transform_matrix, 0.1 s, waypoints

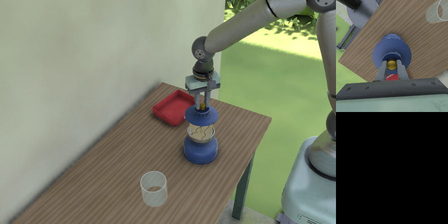R 490 33 248, 0 0 -100, 64 77 0, 24. Base. Camera 117 798 940, 43 -63 -65, -85 -53 -5
matrix: -0.767 0.642 0.000 0.490 0.642 0.767 0.000 0.033 0.000 0.000 -1.000 0.248; gripper: 0.024
base: 0.000 0.000 0.000

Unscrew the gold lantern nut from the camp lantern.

gripper: 0.038
